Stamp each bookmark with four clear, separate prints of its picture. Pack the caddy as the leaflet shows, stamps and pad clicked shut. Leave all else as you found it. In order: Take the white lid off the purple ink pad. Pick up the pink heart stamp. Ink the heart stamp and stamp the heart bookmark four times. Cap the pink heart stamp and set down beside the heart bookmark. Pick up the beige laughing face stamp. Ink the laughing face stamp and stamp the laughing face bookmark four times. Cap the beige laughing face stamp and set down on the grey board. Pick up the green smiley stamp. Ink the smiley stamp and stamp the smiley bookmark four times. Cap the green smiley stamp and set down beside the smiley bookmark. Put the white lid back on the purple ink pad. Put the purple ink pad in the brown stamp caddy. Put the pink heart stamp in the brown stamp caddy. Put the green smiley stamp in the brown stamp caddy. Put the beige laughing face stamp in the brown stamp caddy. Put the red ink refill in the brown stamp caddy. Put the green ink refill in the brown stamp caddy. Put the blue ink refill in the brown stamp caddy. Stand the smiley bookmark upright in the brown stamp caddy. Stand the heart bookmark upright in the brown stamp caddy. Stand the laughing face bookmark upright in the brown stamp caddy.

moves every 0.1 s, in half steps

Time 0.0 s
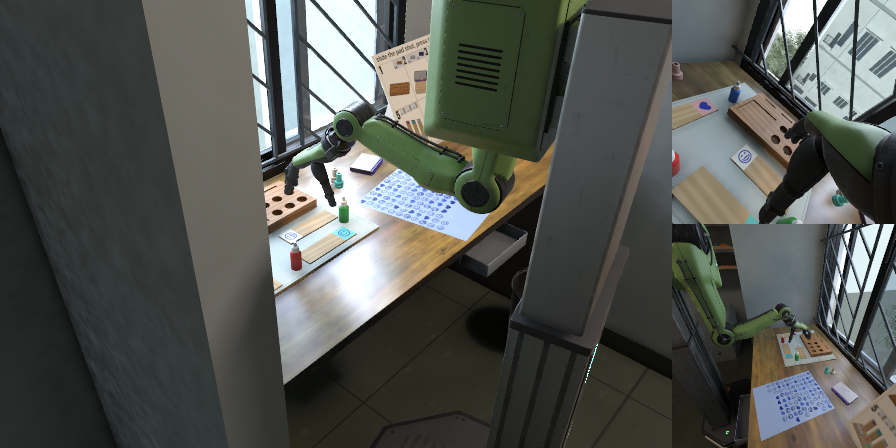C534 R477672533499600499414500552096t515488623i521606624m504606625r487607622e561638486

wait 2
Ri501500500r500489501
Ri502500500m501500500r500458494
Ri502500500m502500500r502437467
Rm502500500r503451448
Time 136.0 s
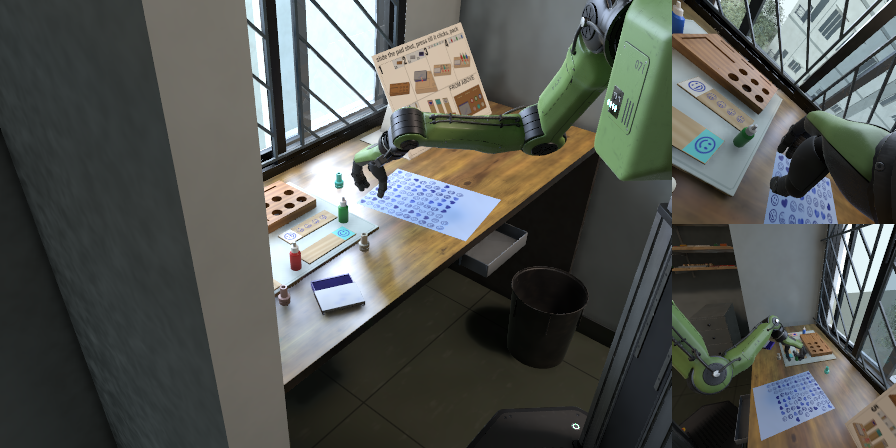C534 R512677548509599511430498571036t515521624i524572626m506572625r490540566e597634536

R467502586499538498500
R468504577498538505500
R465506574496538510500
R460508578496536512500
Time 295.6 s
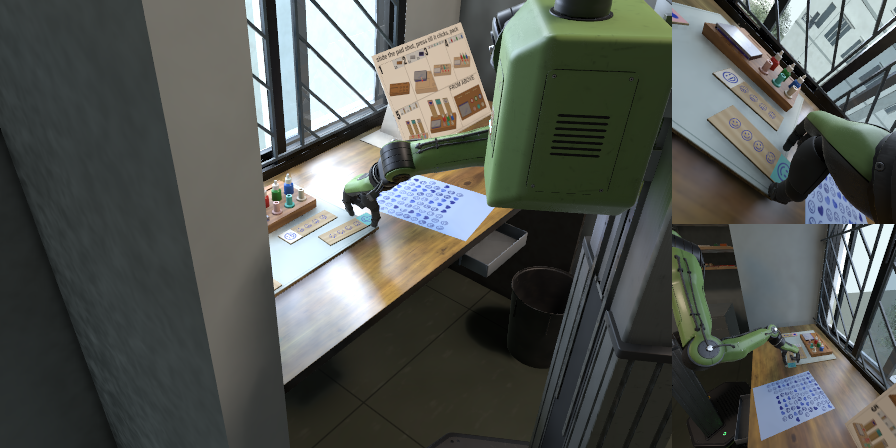C534 R507692540509599513426498568036t514512624i515581625m506544574r490540566e594627519

R516496517505500496500
R515494522505500496500t502505500
R514496520505500496500t503509500
R511498513t502509500
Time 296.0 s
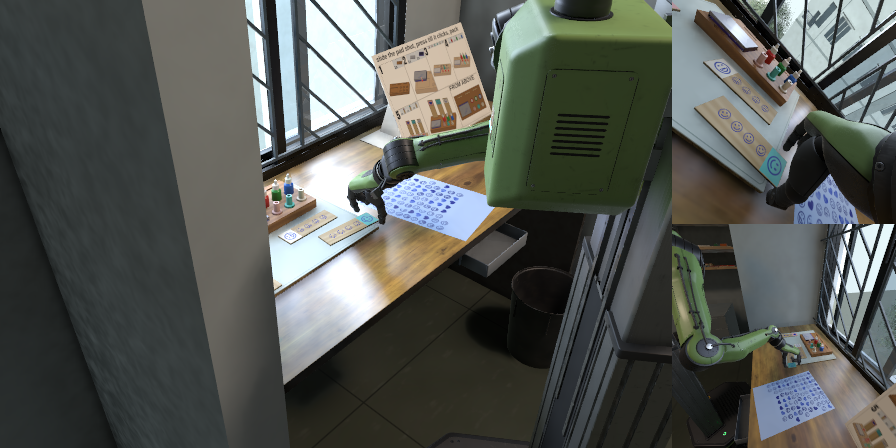C534 R510691544512598516426498568040t514508624i515581625m506544574r490540566e595625522

hold
hold
hold
R490498491497504503500t501504500i500495500
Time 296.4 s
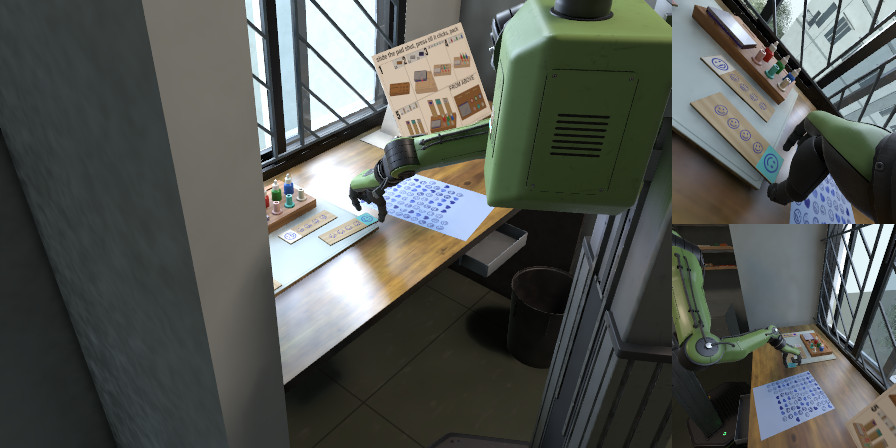C534 R511691545513598516426498568035t515512624i515581625m506544574r490540566e595624523

R483496483496508506500
R479494478494510507500t500503500i500495500
R479494478492510507500t500499500i500499500
R481496480492510507500t500504500i500495499m500500499r500500499
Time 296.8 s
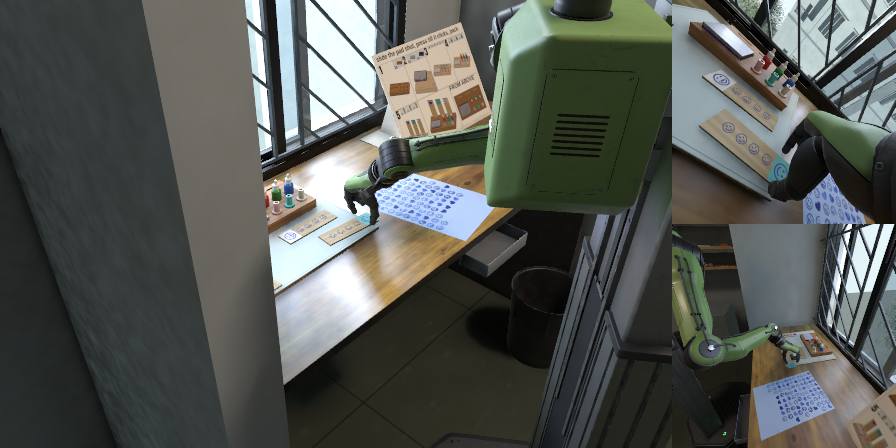C534 R506690540508599511431498573030t515515624i515576625m506544574r490540566e593627520

R484500483492508507500t500502500i500499500m500499500r500501500
R489508489494506507500t500503500i500497500
R497514497495502504500i500502500m500500501r500500501
R500512500
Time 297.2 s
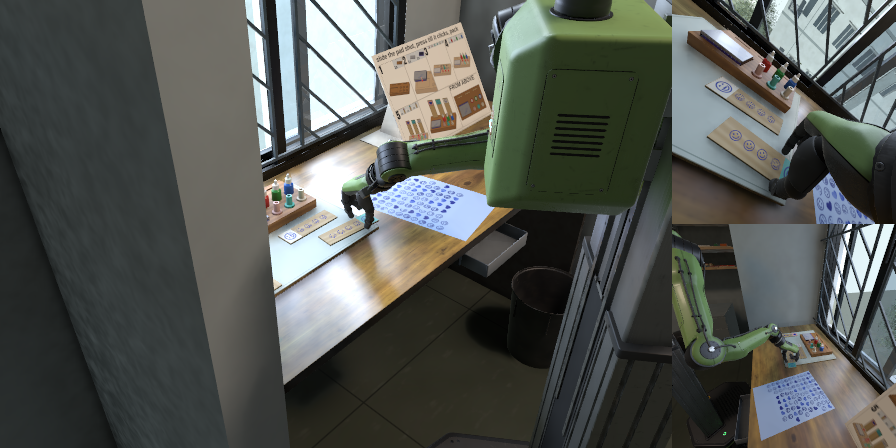C534 R505692539505600507434498575026t515518624i515574625m506543574r490540566e592629518

hold
R501502502500500500500
R501502504t501503500i500497500
Rt501511500i500489500
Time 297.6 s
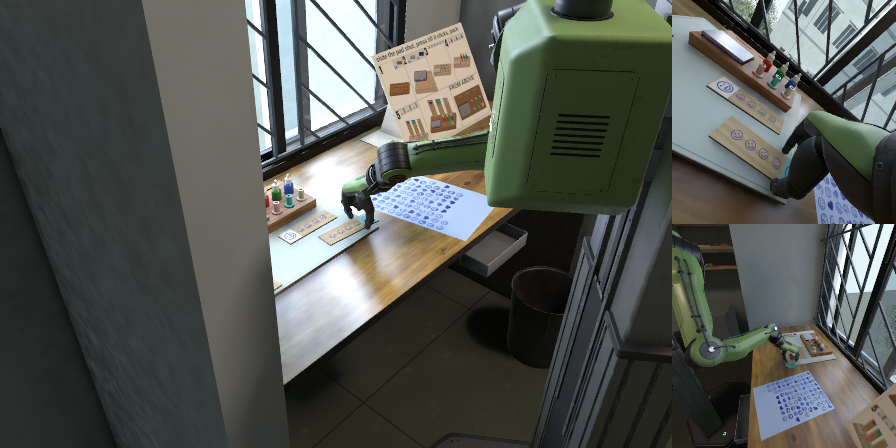C534 R505692538505600507434498575025t514519624i515575625m506543575r490540567e592630517

hold
Rt501502500i500501500
Rt501505499i501495499m500500499r500500499
Rt501509498i501491498m500500497r500500497
Rt501510498i501489498
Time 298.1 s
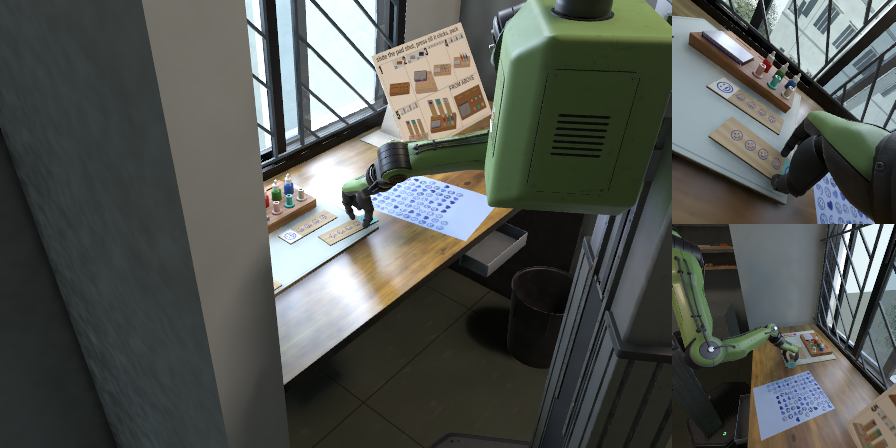C534 R505691538505600507434498575016t514526624i515569625m506544573r490540565e592629518

Rt501510498i501489498m500500497r500500497
Rm500500497r500500497
Ri501489497m500500497r500500497
Rm500500497r500500497
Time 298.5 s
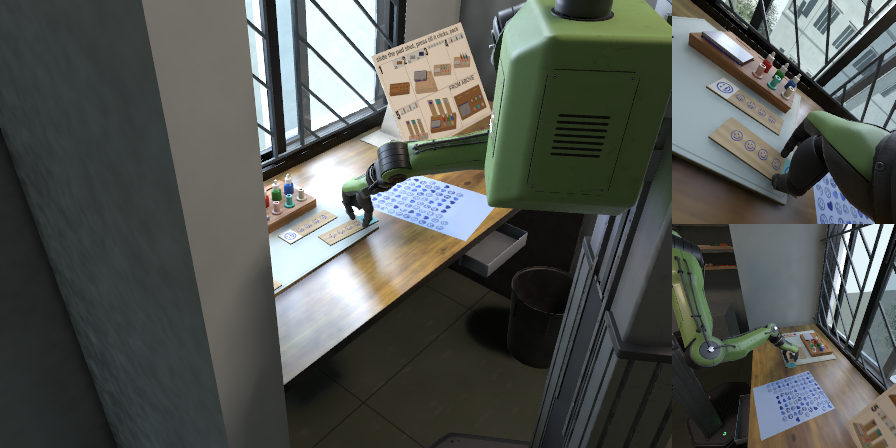C534 R504691538504600507434498575016t514525624i515568625m507544569r490540561e592629518

R504506505
R511506511501500497500t502511498m500500497r500501497
R521504520504500494500
R525506525504500494500m500500497r500501498
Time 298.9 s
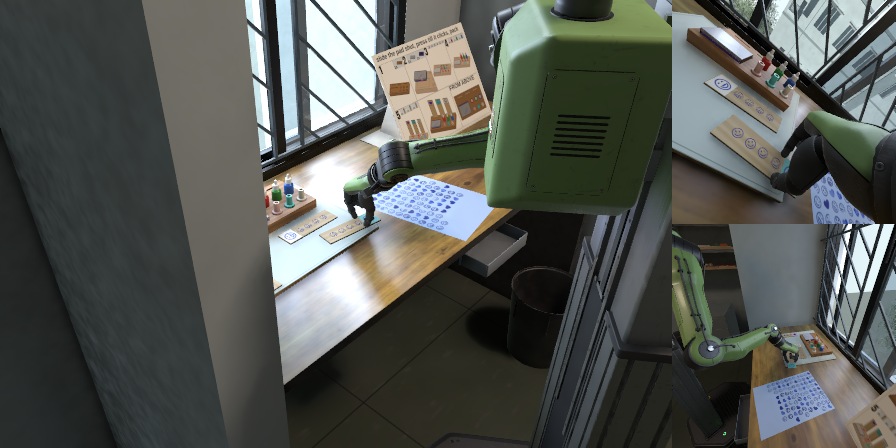C534 R506691540506599508434498575015t517526624i515568625m507544566r490541558e593628519

R522506523504500494500
R517506517t498505499i501495499m500500501r500500501
Rt497494500i501505500m500500506r500499505
R509506512t496487500i500512500m500500509r500498507
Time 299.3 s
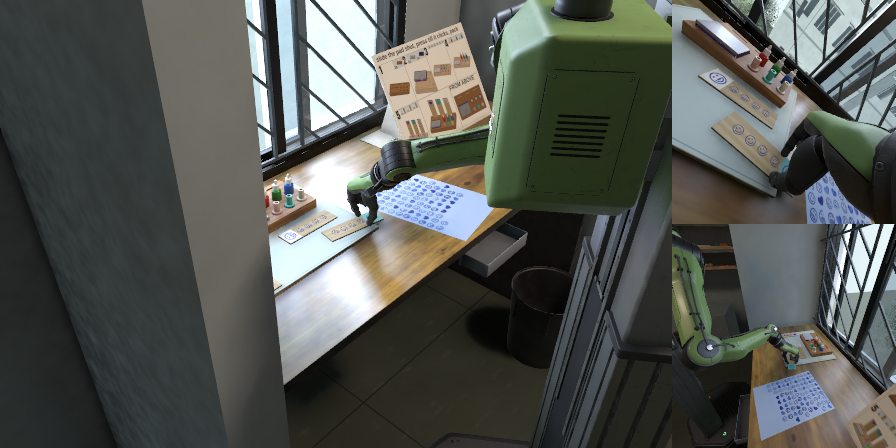C534 R508691541507599509434498575016t519526624i516570625m507543569r490541560e594627520

Rt496485500i500513500r500499506
Rt496484501i500510500r500500504
R502502506t497487500i500503500
Rt496487500
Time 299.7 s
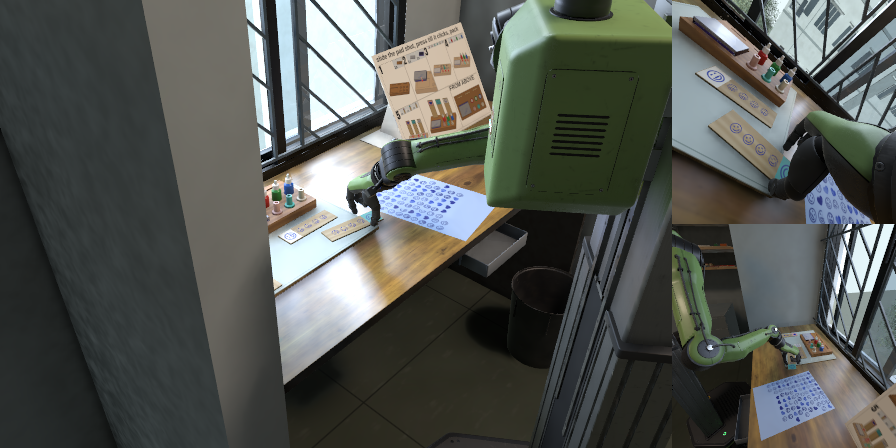C534 R508692542508599510434498575032t516516624i515582625m507544574r490540566e594627520

Rt497487500
Rt498489500i500499500
Rt498491501
R510498509503500497500
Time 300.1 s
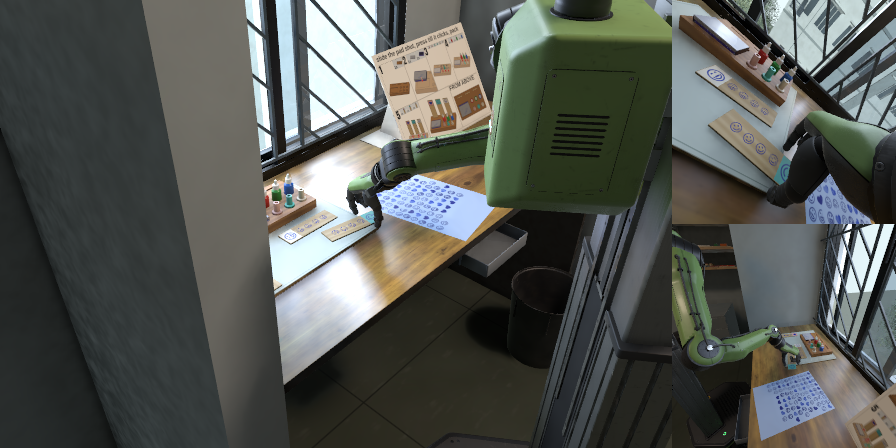C534 R509692542508599510434498575040t514508624i515582625m507544574r490540566e594627520

R517494515505500496500t500499500
R521494520507500495500t502506500
R521498520506500493500t502507500
R514498514t501505500
